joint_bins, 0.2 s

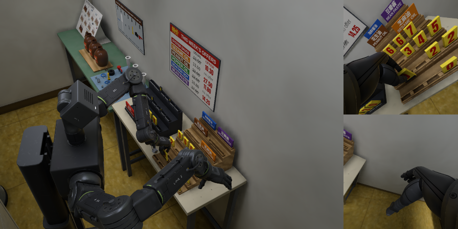R joints -29 134 41 109 97 -56 54, 528 -228 405, 0 0 -100, 100 0 0, 81, tips 13 -10 103, 18 89 104, 3 90 105, -11 90 102, -24 88 86. L joints 102 49 -134 135 33 -77 123, 419 202 115, 1 0 -100, -94 -35 -1, 0, tips 13 -31 105, 13 -48 105, 5 -37 59, -9 -35 52, -18 -33 47. Torso joints 741. Base. Camera 251 -849 1344, 14 73 -67, 98 -19 0

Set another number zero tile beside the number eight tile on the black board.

128 128 128 128 128 128 128 255 128 128 128 128 128 128 128 128 128 128 128 128 128 128 128 137 169 126 129 124 141 90 0 128 128 128 128 128 128 128 128 128 128 128 128 128 128 128 128 128 128 128
